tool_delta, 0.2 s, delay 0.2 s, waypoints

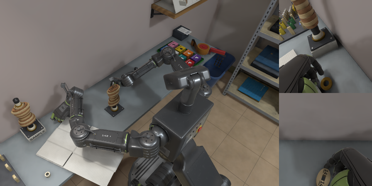R -127 1109 1015, -36 93 -11, -28 0 96, 26, tips 16 20 124, 16 78 125, 7 43 70, -10 40 62, -21 39 56. L -420 1097 766, -18 97 18, 68 0 73, 25, tips 16 -19 106, 16 -75 107, 6 -44 75, -10 -40 66, -22 -39 60. Base. Camera 1123, 4 74 67, 100 -6 0

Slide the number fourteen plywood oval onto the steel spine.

R504498492501500500485t500510499i501488499m500500497r500500497l501501498 L500499501499500501501t500500500i500499500m499500500r500499500l501500500 B500500500
